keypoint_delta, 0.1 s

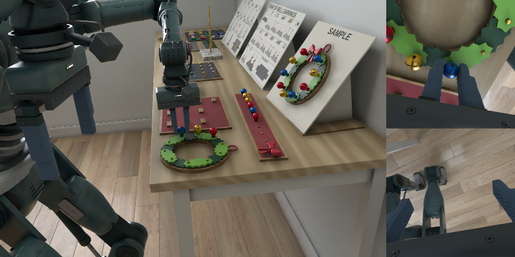R -178 208 404, 0 100 0, -11 0 -99, 110. L -60 408 848, 1 100 1, -99 1 -15, 20. Base. Camera 1253, -3 43 90, 100 7 0

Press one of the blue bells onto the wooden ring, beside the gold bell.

R500500500 L500502500489500498511500502 B500500500
